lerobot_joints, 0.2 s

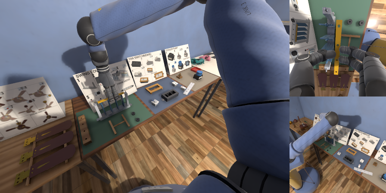R joints 124 13 -110 112 -66 27 -13, 627 79 185, -1 0 -100, -93 -38 1, 7, tips 0 -16 159, 15 13 160, -15 13 160. Torso joints 566. Base. Camera 138 -22 590, 73 -17 -66, -23 -97 0
{"j1.pos": 124.3, "j2.pos": 13.0, "j3.pos": -110.3, "j4.pos": 112.4, "j5.pos": -65.8, "j6.pos": 27.0, "j7.pos": -13.0, "grip.pos": 4, "thumb_x.pos": 0.0, "thumb_y.pos": -16.3, "thumb_z.pos": 158.9, "index_x.pos": 15.2, "index_y.pos": 12.9, "index_z.pos": 160.3, "middle_x.pos": -15.2, "middle_y.pos": 13.1, "middle_z.pos": 159.6, "t1.pos": 565.9, "forward.pos": 0.0, "left.pos": 0.0, "turn_left.pos": 0.0}

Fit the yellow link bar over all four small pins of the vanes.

{"j1.pos": 122.9, "j2.pos": 12.1, "j3.pos": -111.7, "j4.pos": 110.4, "j5.pos": -65.3, "j6.pos": 25.4, "j7.pos": -13.3, "grip.pos": 0, "thumb_x.pos": 0.0, "thumb_y.pos": -13.4, "thumb_z.pos": 157.5, "index_x.pos": 15.2, "index_y.pos": 10.0, "index_z.pos": 159.1, "middle_x.pos": -15.2, "middle_y.pos": 11.6, "middle_z.pos": 159.0, "t1.pos": 566.2, "forward.pos": 0.0, "left.pos": 0.0, "turn_left.pos": 0.0}
